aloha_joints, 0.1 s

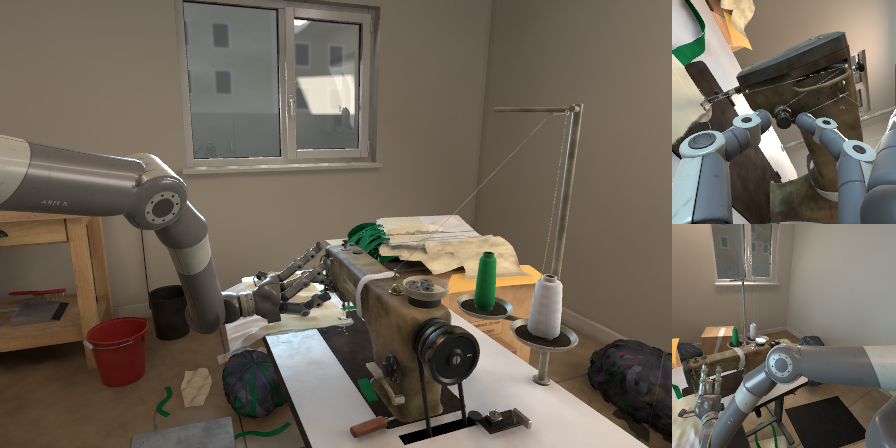R joints -32 97 24 60 59 -103 26, 741 422 881, 100 -3 7, -7 -42 91, 27, tips 0 -26 176, 30 122 160, 0 24 178, -30 124 158. Torso joints 879. Camera 421 -544 1302, 34 91 -24, 94 -34 1
[-0.565, 1.689, 0.414, 1.054, 1.026, -1.803, 0.455, 0.17, 0.000, -0.026, 0.176, 0.030, 0.122, 0.160, 0.000, 0.024, 0.178, -0.030, 0.124, 0.158, 0.879]

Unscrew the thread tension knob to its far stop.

[-0.564, 1.689, 0.414, 1.055, 1.025, -1.802, 0.457, 0.14, 0.000, -0.022, 0.176, 0.030, 0.125, 0.156, 0.000, 0.020, 0.178, -0.030, 0.125, 0.157, 0.879]
